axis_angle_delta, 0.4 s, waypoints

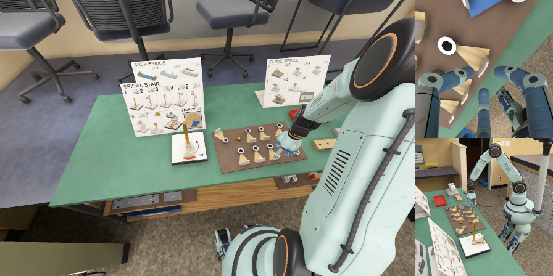R 365 -205 84, 0 0 -100, -100 -4 0, 35, tips 0 -25 147, 22 13 147, -22 13 146. Base. Camera 44 200 726, 58 -8 -81, -13 -99 0

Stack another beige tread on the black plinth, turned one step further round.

position: -0.1 0.0 -3.8; rotation: -0.01 0.01 1.00 0.5; gripper: 1.8; thumb: 0.0 0.9 0.0; index: -0.7 -0.4 0.0; middle: 0.7 -0.5 0.0
